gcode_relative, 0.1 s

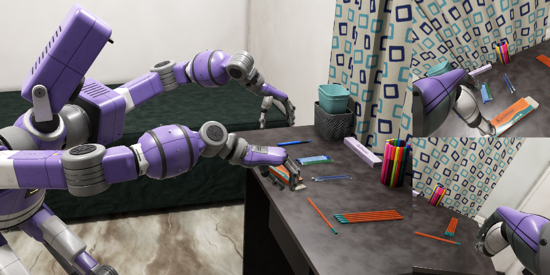R 714 244 154, 39 26 -88, 79 39 46, 11, tips 15 34 124, 21 60 125, 4 60 125, -12 60 122. L 534 569 163, 16 -8 -98, -61 -79 -3, 85, tips 15 3 124, 21 -97 126, 4 -97 125, -12 -98 122. Camera 1115 -699 729, -51 76 -41, 83 55 -1

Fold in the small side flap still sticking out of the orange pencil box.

T1 G91 G1 X0.1 Y0.0 Z-11.2 A0.0 B0.0 C0.0 S10.8
T2 G91 G1 X0.5 Y0.0 Z-11.8 A0.0 B0.0 C0.0 S84.7
